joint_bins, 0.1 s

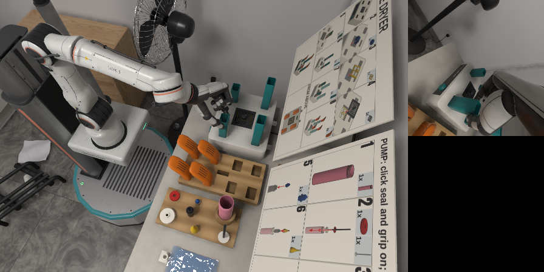R joints 4 -9 108 -124 -64 77, 597 62 145, 58 -15 -80, 8 99 -13, 21, tips 21 38 176, 21 96 178, 9 64 89, -15 61 79, -31 59 72. Torso joints 280. Base. Camera 731 -470 979, -19 46 -87, 95 30 -4

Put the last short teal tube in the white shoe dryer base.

128 128 130 128 129 126 10 128 128 128 128 128 128 128 128 128 128 128 128 128 128 128 128 128 128 128
